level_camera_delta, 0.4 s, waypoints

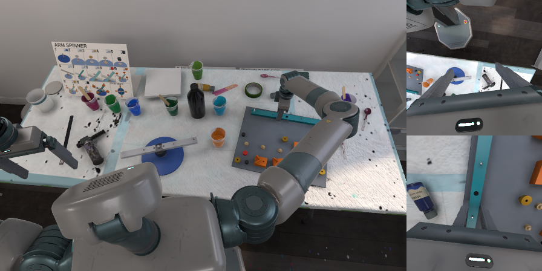R 313 1076 744, 0 100 0, -25 0 -97, 31. L -471 613 277, 0 100 0, -98 0 -18, 128. Base. Camera 1098, -6 86 51, 100 7 0

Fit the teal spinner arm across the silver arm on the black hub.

R500486500500500500469 L500500500500500500500 B500500500
